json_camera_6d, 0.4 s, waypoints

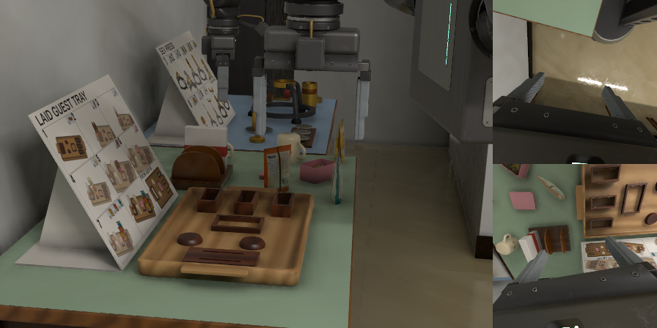R -49 -156 1707, -2 96 27, 1 27 -96, 110. L 78 -46 996, -1 96 27, 99 5 -14, 110. Base. Camera 546, 2 -96 -27
{"right": {"position": [-0.049, -0.156, 1.707], "rotation": [1.000, 0.014, 0.017, 0.013, 0.266, -0.964], "gripper": 0.110}, "left": {"position": [0.078, -0.046, 0.996], "rotation": [0.145, -0.261, 0.954, 0.989, 0.051, -0.136], "gripper": 0.110}, "base": [0.000, 0.000, 0.000]}

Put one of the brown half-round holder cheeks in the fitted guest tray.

{"right": {"position": [-0.050, -0.155, 1.705], "rotation": [1.000, 0.014, 0.017, 0.013, 0.268, -0.963], "gripper": 0.110}, "left": {"position": [0.078, -0.045, 0.995], "rotation": [0.145, -0.262, 0.954, 0.989, 0.052, -0.136], "gripper": 0.110}, "base": [0.000, 0.000, -0.111]}
